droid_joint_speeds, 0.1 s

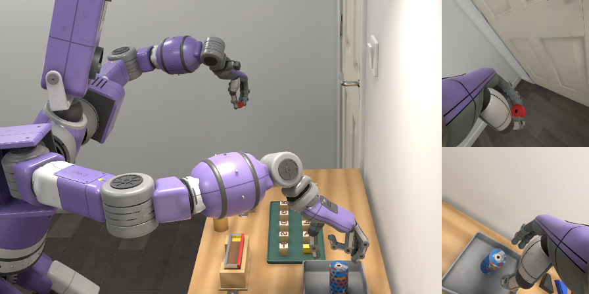R joints 126 40 -93 71 -111 60 -139, 709 -244 110, 0 0 -100, 100 -8 0, 59, tips 15 10 124, 24 84 126, 6 84 125, -10 40 66. L joints 6 97 35 101 62 -87 76, 475 540 171, 0 0 -100, -47 -88 0, 19, tips 15 -29 124, 24 -63 125, 6 -63 126, -10 -43 56. Torso joints 328. Base. Camera 614 -1277 796, -11 91 -39, 99 8 -8

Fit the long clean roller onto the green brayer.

[0.03, 0.52, -0.02, 0.40, -0.15, 0.10, 0.27, 0.38, 0.000, 0.000, 0.000, 0.000, 0.000, 0.000, 0.000, 0.000, 0.000, 0.000, 0.000, 0.000, -0.01, 0.00, 0.00, 0.00, 0.00, 0.00, 0.01, 0.95, 0.000, 0.000, 0.000, 0.000, 0.000, 0.000, 0.000, 0.000, 0.000, 0.000, 0.000, 0.000, 0.002, 0.000, 0.000, 0.00]
